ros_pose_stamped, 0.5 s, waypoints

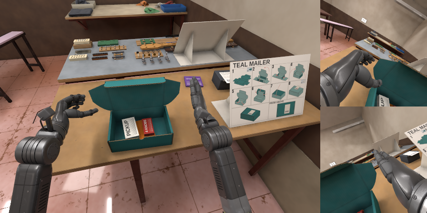R 562 -174 957, 73 61 -30, 68 -64 37, 29, tips 56 104 74, 27 143 97, 4 153 102, -18 145 98, -40 124 84. L 570 176 963, 63 -69 -35, -77 -62 -17, 67, tips 15 -6 124, 21 -88 126, 4 -88 125, -12 -88 122, -28 -91 109. Base. Head -10 40. Camera 107 -14 1357, 71 -13 -69, -17 -99 1
right_pose: {position: {x: 0.5617, y: -0.1743, z: 0.9567}, orientation: {x: -0.690, y: -0.417, z: -0.585, w: 0.088}}
right_gripper: {position: 0.0295}
right_thumb: {thumb_x: 0.0557, thumb_y: 0.1037, thumb_z: 0.0742}
right_index: {index_x: 0.0268, index_y: 0.1432, index_z: 0.0968}
right_middle: {middle_x: 0.0042, middle_y: 0.1531, middle_z: 0.1022}
right_ring: {ring_x: -0.0180, ring_y: 0.1447, ring_z: 0.0977}
right_little: {little_x: -0.0398, little_y: 0.1245, little_z: 0.0836}
left_pose: {position: {x: 0.5699, y: 0.1763, z: 0.9632}, orientation: {x: 0.718, y: -0.397, z: 0.542, w: 0.184}}
left_gripper: {position: 0.0674}
left_thumb: {thumb_x: 0.0151, thumb_y: -0.0056, thumb_z: 0.1243}
left_index: {index_x: 0.0207, index_y: -0.0880, index_z: 0.1255}
left_middle: {middle_x: 0.0042, middle_y: -0.0879, middle_z: 0.1251}
left_ring: {ring_x: -0.0121, ring_y: -0.0880, ring_z: 0.1216}
left_little: {little_x: -0.0277, little_y: -0.0907, little_z: 0.1087}
base: {forward: 0.0000, left: 0.0000, turn_left: 0.000}
head: {pan: -0.170, tilt: 0.696}

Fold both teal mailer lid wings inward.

right_pose: {position: {x: 0.5796, y: -0.1797, z: 0.9605}, orientation: {x: -0.733, y: -0.256, z: -0.595, w: 0.206}}
right_gripper: {position: 0.0283}
right_index: {index_x: 0.0270, index_y: 0.1428, index_z: 0.0969}
right_middle: {middle_x: 0.0044, middle_y: 0.1530, middle_z: 0.1017}
right_ring: {ring_x: -0.0174, ring_y: 0.1447, ring_z: 0.0971}
right_little: {little_x: -0.0400, little_y: 0.1249, little_z: 0.0820}
left_pose: {position: {x: 0.5791, y: 0.1607, z: 0.9596}, orientation: {x: 0.738, y: -0.254, z: 0.591, w: 0.205}}
left_gripper: {position: 0.0672}
left_thumb: {thumb_x: 0.0152, thumb_y: -0.0051, thumb_z: 0.1243}
left_index: {index_x: 0.0206, index_y: -0.0882, index_z: 0.1255}
left_middle: {middle_x: 0.0043, middle_y: -0.0885, middle_z: 0.1249}
left_little: {little_x: -0.0278, little_y: -0.0915, little_z: 0.1083}
base: {forward: -0.0006, left: 0.0002, turn_left: 0.001}
